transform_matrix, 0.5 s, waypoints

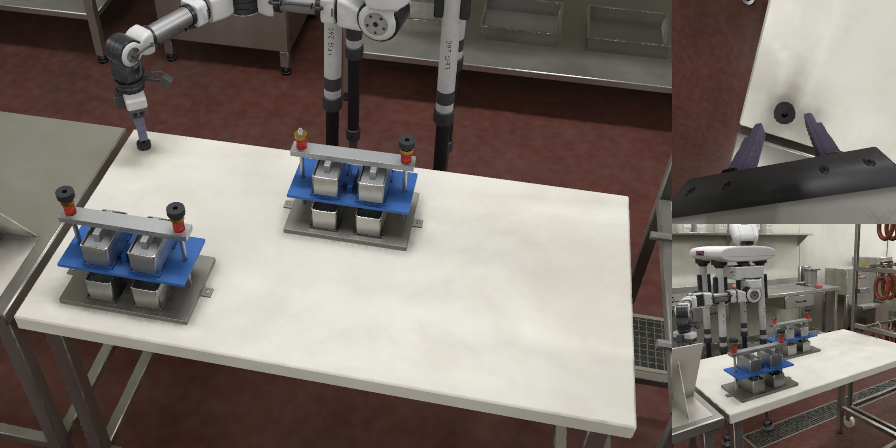R 520 -550 863, -1 0 -100, 84 55 0, 56. Base. Camera 2047 301 2140, -70 -17 -69, -22 98 -1
matrix: -0.550 0.835 -0.005 0.520 0.835 0.550 0.000 -0.550 0.003 -0.004 -1.000 0.863; gripper: 0.056
base: 0.000 0.000 0.000

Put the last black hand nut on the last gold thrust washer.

matrix: -0.334 0.942 0.001 0.522 0.942 0.334 -0.004 -0.549 -0.004 0.000 -1.000 0.816
